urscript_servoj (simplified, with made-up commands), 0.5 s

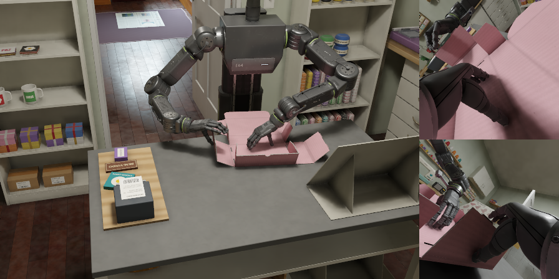R joints 1 47 -9 99 136 -49 -89, 475 -204 94, 38 70 -60, 28 53 80, 79, tips 12 -7 103, 18 84 106, 3 84 105, -10 84 102, -23 84 88. L joints 72 31 -98 102 83 -39 -20, 429 -21 13, 1 -3 -100, -5 100 -3, 81, tips 13 11 103, 18 -88 105, 4 -89 105, -11 -90 102, -23 -86 87. Torso joints 752. Base. Camera 1923 -443 975, -85 12 -52, 13 99 1
right: servoj([0.0211, 0.8194, -0.1646, 1.7339, 2.3679, -0.8483, -1.5533])
right: rq_move(6)
right: set_thumb([0.012, -0.007, 0.103])
right: set_index([0.018, 0.084, 0.106])
right: set_middle([0.003, 0.084, 0.105])
right: set_ring([-0.010, 0.084, 0.102])
right: set_little([-0.023, 0.084, 0.088])
left: servoj([1.2619, 0.5440, -1.7157, 1.7854, 1.4474, -0.6866, -0.3421])
left: rq_move(0)
left: set_thumb([0.013, 0.011, 0.103])
left: set_index([0.018, -0.088, 0.105])
left: set_middle([0.004, -0.089, 0.105])
left: set_ring([-0.011, -0.090, 0.102])
left: set_little([-0.023, -0.086, 0.087])
set_torso([0.752])
set_base([0.000, 0.000, 0.0000])

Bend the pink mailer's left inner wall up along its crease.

right: servoj([0.0328, 0.7600, -0.2020, 1.8834, 2.3099, -0.6731, -1.4779])
right: rq_move(22)
right: set_thumb([0.013, -0.003, 0.106])
right: set_index([0.018, 0.083, 0.105])
right: set_middle([0.003, 0.083, 0.105])
right: set_little([-0.023, 0.083, 0.089])
left: servoj([1.2605, 0.5280, -1.7251, 1.7653, 1.4470, -0.7006, -0.3407])
left: set_thumb([0.012, 0.009, 0.104])
left: set_index([0.018, -0.089, 0.105])
left: set_middle([0.003, -0.092, 0.106])
left: set_little([-0.024, -0.088, 0.086])
set_base([0.000, 0.000, 0.0002])
